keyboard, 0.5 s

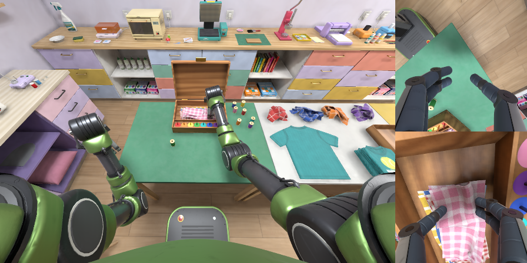R 86 692 635, 0 100 -1, -4 -1 -100, 52, tips 0 -36 146, 12 34 147, -12 34 147. L -402 571 307, 0 100 0, -74 0 67, 33, tips 0 26 145, 12 -25 146, -12 -24 146. Base. Head 0 55. Camera 1532, 0 82 57, 100 0 0

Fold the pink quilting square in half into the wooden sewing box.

R> f5
